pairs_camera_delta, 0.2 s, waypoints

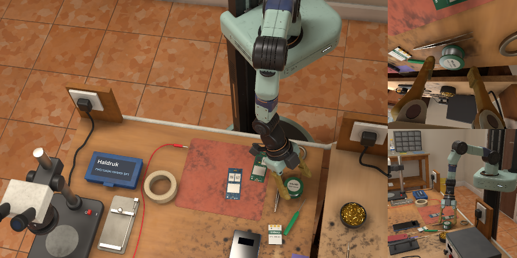R 269 143 1477, 42 72 56, 70 -64 30, 72. Camera 1403, -10 -51 -85

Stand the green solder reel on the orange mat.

position x=+0 y=+6 z=+9 grip=-28
